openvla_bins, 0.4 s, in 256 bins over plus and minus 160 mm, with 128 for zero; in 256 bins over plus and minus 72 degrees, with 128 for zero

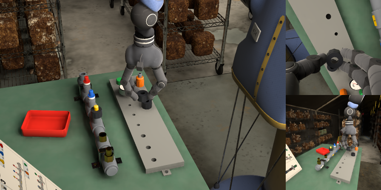R 2 -6 1335, -1 82 57, -98 -13 17, 24, tips 0 -24 176, 15 23 177, -15 22 178. Camera 862, 1 -82 -58

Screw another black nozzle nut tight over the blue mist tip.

62 98 121 128 127 129 15 128 128 128 128 128 128 128 128 128
